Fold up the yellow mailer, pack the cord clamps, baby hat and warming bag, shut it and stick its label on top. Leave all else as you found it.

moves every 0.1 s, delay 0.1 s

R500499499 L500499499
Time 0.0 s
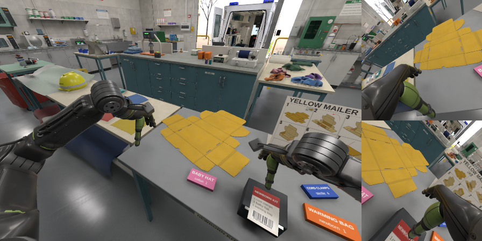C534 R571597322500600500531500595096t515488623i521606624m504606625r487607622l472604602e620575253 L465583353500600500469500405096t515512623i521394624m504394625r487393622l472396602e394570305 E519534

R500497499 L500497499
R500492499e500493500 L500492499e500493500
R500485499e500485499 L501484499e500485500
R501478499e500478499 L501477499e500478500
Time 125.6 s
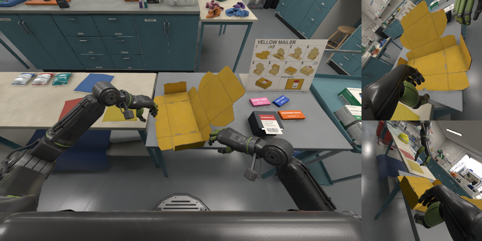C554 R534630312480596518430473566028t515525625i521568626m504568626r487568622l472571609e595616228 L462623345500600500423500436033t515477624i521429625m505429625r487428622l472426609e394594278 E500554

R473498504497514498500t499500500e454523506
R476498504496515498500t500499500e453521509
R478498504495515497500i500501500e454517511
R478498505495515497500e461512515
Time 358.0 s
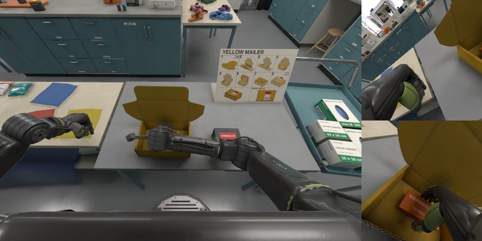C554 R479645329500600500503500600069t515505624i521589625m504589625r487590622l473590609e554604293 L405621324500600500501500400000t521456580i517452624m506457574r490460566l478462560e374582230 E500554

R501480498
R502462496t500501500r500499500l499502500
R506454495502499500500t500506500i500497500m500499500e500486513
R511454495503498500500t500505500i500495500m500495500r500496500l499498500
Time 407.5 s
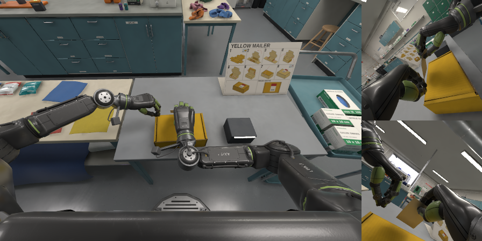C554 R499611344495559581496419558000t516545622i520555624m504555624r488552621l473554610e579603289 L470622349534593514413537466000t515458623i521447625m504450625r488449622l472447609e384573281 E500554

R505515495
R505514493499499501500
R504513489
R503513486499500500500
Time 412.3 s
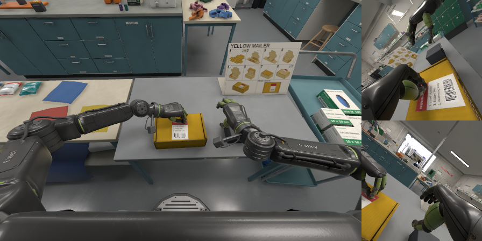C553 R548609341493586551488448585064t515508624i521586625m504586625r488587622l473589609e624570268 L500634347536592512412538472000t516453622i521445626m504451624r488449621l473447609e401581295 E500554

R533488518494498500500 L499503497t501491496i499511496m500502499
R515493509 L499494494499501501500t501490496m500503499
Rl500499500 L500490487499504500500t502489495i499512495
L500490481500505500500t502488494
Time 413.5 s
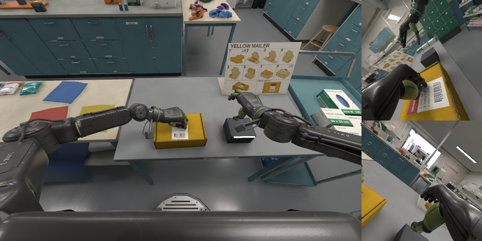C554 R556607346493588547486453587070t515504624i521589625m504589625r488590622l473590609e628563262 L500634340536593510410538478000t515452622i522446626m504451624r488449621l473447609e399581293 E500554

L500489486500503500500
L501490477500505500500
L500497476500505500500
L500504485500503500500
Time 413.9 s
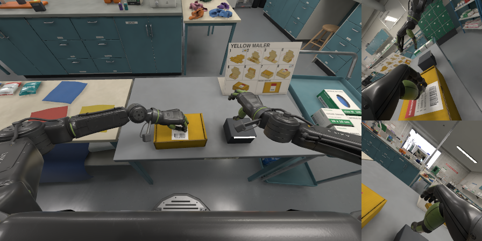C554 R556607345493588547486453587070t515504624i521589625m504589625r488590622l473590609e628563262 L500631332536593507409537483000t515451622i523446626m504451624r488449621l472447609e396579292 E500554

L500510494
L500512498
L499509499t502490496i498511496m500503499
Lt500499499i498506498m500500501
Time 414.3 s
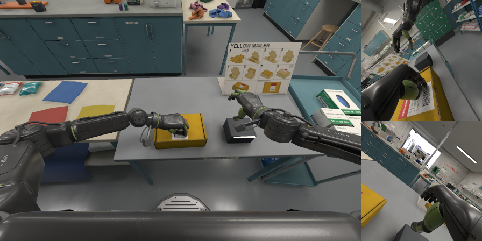C554 R556607345493588547486453587070t515504624i521589625m504589625r488590622l473590609e628563262 L501635330537593507409538484000t515451622i523446626m504452623r488449621l473447609e397582291 E500554

L498506499t499504501i499503500m500498502
Li499503499
Lt500496498i499508497m500500501
Lt501488495i499512495m500502500
Lt502486493i499513494m500503499
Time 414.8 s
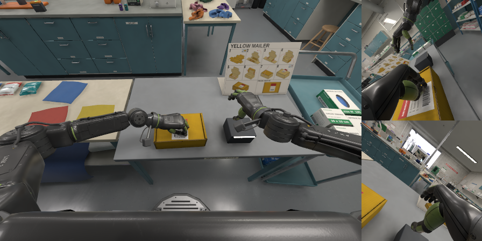C554 R556607346493588546486453587070t515504624i521589625m504589625r488590622l473590609e628563262 L501635331537593507409538484000t515453622i522446626m504452623r488449621l473447609e397582291 E500554

hold
Lt502486494i497512495
R498499500
hold
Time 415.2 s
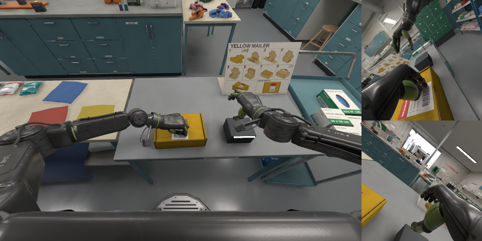C554 R556607346492588547486453587070t515504624i521589625m504589625r488590622l473590609e628563263 L501635331537593507409538484000t515451621i522446626m504452623r488449621l472447609e397582291 E500554

R498498499
hold
Lt502491496i499512496m500502500
L498504499t500499499i500507498m500500501
L497497495499501501500t500505501i500504499m500498502e498494502
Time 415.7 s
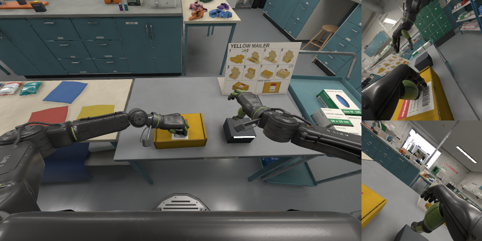C554 R556606346493588547486453587070t515504624i521589625m504589625r488590622l473590609e628563263 L501635331537593507409538484000t515451622i522445626m504452623r488449621l473447609e397582291 E500554

L496490491499502501500i500503499e494490501
R499499499 L497491486500502500500e493493498
L496499484500503500500
L497507488t499502500
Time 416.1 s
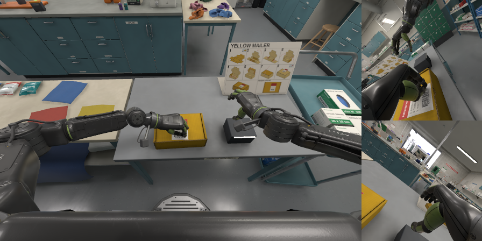C554 R556606345493588546486453587070t515504624i521589625m504589625r488590622l473590609e628563262 L500632326537593506408537486000t515454622i522446626m504451624r488449621l473447609e394579290 E500554

L499511495
L500509499
L499506499500500500500
hold
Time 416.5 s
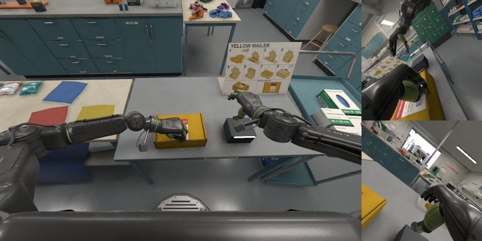C554 R556606345493588547486453587070t515504624i521589625m504589625r488590622l473590609e628563263 L500634325537593505408538488000t515455622i522447626m504452624r488449621l472447609e395581289 E500554

hold
hold
L494492500
L488479501
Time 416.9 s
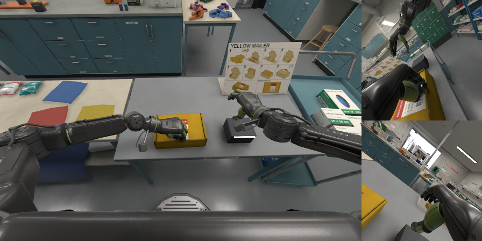C554 R556606346493588546486453587070t515504624i521589625m504589625r488590622l473590609e628563263 L499634325538593505408538488000t515455622i522446626m504452624r488449621l472447609e394580289 E500554

L480472502500497501500t499504501i500499500m500497501r500498500l500498500
L471476502500495502500t499509501i500495500m499492501r500494501l500494500
L463481502500492502500t499517502i501487501m499485501r500491500l500489500e475478482
L457484503499490502500t500510501i499493500m500491500l500494500
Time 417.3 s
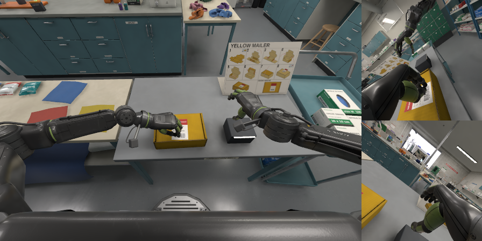C554 R556606345492588547486453587070t515504624i521589625m504589625r488590622l473590609e628563262 L489625326535593507408536483002t514461623i522443626m503446625r487445622l473443609e384572283 E500554

L454486504499489503500t500515501i499487500m501486500r500491499l500489500
L454487504499489503500t500505500i499496499m501494500r500492500l500493500
L455487504499490503500t500514500i500486499m500486500r500483501l499485500
L455487504498490503500t501504501i500496500m500496500r500493501l500494500
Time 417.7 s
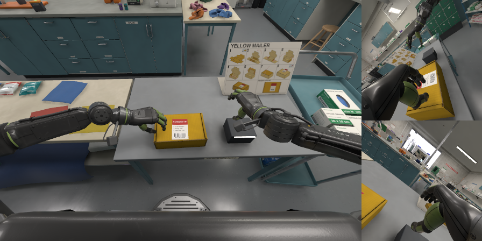C554 R556606345493588546486453587070t515504624i521589625m504589625r488590622l473590609e628563262 L470619328530595511411532467028t514475624i522432626m504432626r487434621l473431609e374564270 E500554

L454487505498489503500t501514501i500486500m500486500r500487500l500485500
L455487505499489503500t501504501i499496500m500495500r500495500l500495500
L455487504499489503500t500514500i499486500m500485500r500485500l501489499
L458488503499490503500r500488500l501492499
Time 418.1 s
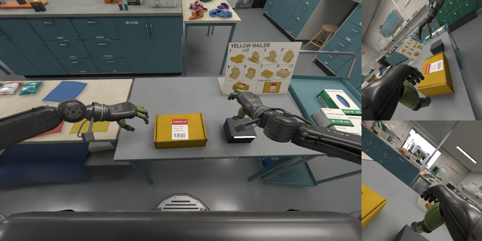C554 R556606345493588546486453587070t515504624i521589625m504589625r488590622l473590609e628563262 L450613330524596513416528453052t515487625i521420626m504420626r487420622l472418610e368557257 E500554

L474492502500494502500
Li500497499l500496499
L500499500
hold
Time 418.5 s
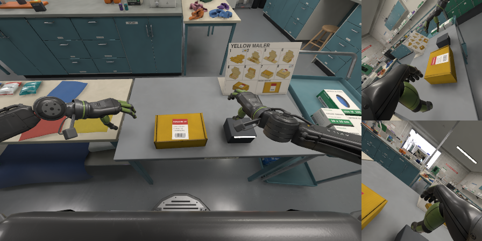C554 R556606346493588546486453587070t515504624i521589625m504589625r488590622l473590609e628563263 L441611331521597515420526446072t515496625i521410625m504410626r487409622l473408608e367555254 E500554

L500499499
hold
hold
hold
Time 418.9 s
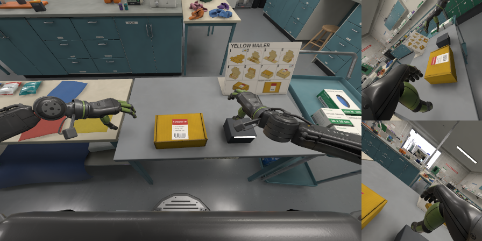C554 R556606345493588547486453587070t515504624i521589625m504589625r488590622l473590609e628563262 L441611331521597515419526446072t515497625i521409625m504410626r487409622l473408608e367555253 E500554

hold
hold
hold
hold
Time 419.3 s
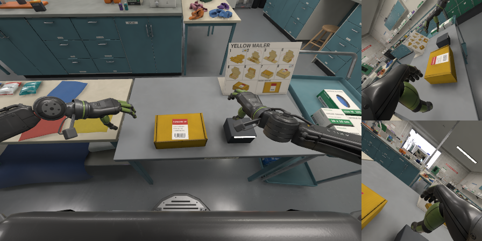C554 R556606345493588546486453587070t515504624i521589625m504589625r488590622l473590609e628563262 L441611331521597515419526446072t515497625i521409625m504410626r487409622l473408608e367555253 E500554

hold
hold
hold
hold
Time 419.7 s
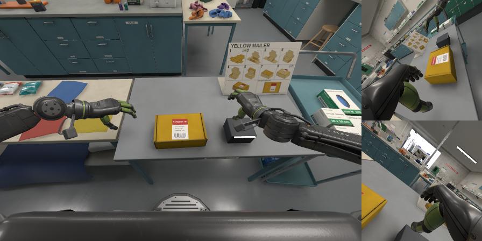C554 R556606345493588546486453587070t515504624i521589625m504589625r488590622l473590609e628563262 L441611331521597515419526446072t515497625i521409625m504410626r487409622l473408608e367555253 E500554

done
